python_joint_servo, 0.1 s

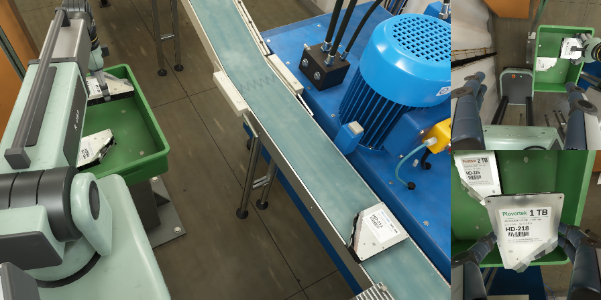R joints 18 82 148 0 -82 -18, 586 -341 756, 0 0 -100, 100 0 0, 95, tips 0 -55 146, 12 57 147, -12 57 147. L joints -29 113 177 0 -113 119, 532 -96 1065, 0 0 -100, 0 -100 0, 126, tips 0 75 145, 12 -74 147, -12 -74 147. Torso joints 569. Camera -241 -299 1523, 49 -29 -82, -45 -89 5
right.servo_j([0.309, 1.435, 0.148, 0.001, -1.434, -0.308])
right.gripper.move(0.095)
right.move_thumb(0.000, -0.055, 0.146)
right.move_index(0.012, 0.057, 0.147)
right.move_middle(-0.012, 0.057, 0.147)
left.servo_j([-0.504, 1.969, 0.177, -0.001, -1.969, 2.075])
left.gripper.move(0.126)
left.move_thumb(0.000, 0.075, 0.145)
left.move_index(0.012, -0.074, 0.147)
left.move_middle(-0.012, -0.074, 0.147)
torso.move(0.569)

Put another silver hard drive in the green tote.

right.servo_j([0.308, 1.358, 0.155, -0.002, -1.361, -0.307])
right.gripper.move(0.080)
right.move_thumb(0.000, -0.019, 0.141)
right.move_index(0.012, 0.028, 0.146)
right.move_middle(-0.012, 0.026, 0.146)
